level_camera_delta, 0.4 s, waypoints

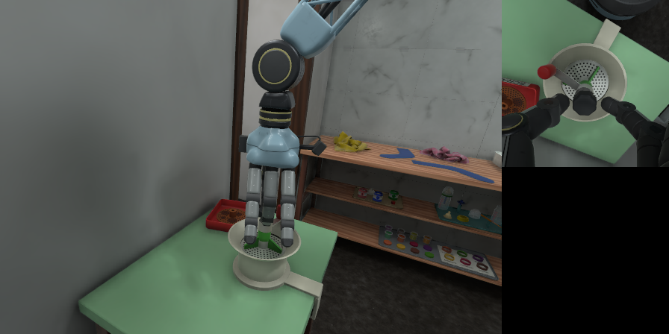R 51 259 486, 1 100 0, -5 1 -100, 43, tips 0 -34 176, 30 123 159, 0 32 178, -30 122 160. Base. Camera 1216, 2 33 94, 100 -6 0

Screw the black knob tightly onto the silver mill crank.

R500500500500501500496t500503500i500501499m500497500r500504497 B500500500
